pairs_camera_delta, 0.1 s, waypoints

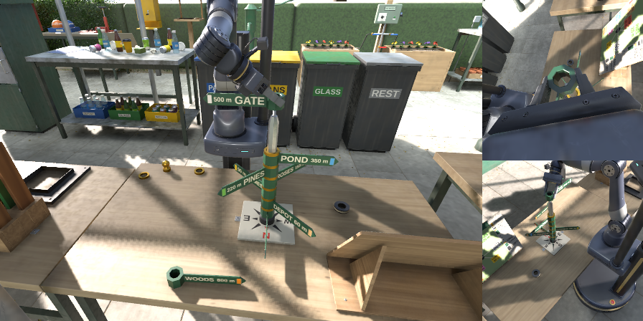R 97 -175 733, 74 43 52, 26 52 -81, 48. Base. Camera 729, 0 -84 -54

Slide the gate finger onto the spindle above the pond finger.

position x=+0 y=+16 z=+11 rotation rx=-0.3 ry=-0.2 rz=-0.5 grip=-13 | base forward=+0 left=+1 turn_left=+0.0
